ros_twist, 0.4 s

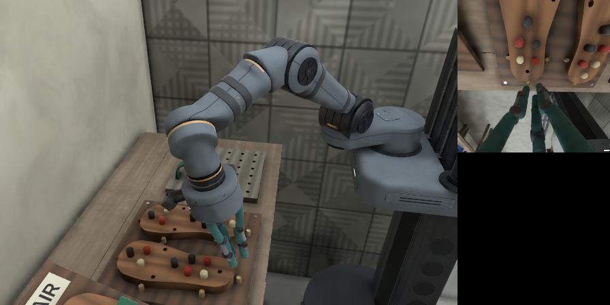R 419 402 66, -24 -6 -97, 70 -71 -13, 19. Camera 339 926 648, 15 -83 -54, -98 -17 0

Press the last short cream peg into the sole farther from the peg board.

twist: {linear: {x: 0.053, y: 0.027, z: -0.007}, angular: {x: -0.04, y: 0.10, z: -0.21}}
gripper: {position: 0.014}
